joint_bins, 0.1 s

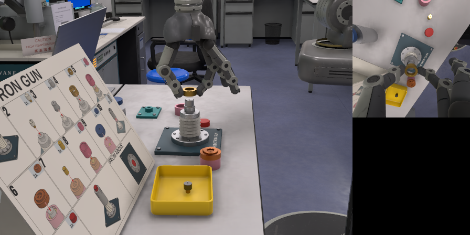R joints -19 42 55 90 -59 81 -154, 389 488 140, 0 -1 -100, -85 -53 0, 28, tips 0 -27 176, 30 101 173, 0 24 178, -30 101 173. Torso joints 738. Camera 109 1430 427, 30 -89 -34, -95 -31 -2

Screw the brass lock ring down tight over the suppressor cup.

128 128 128 128 128 128 128 23 128 128 128 128 128 128 128 128 128 128 128 128 128
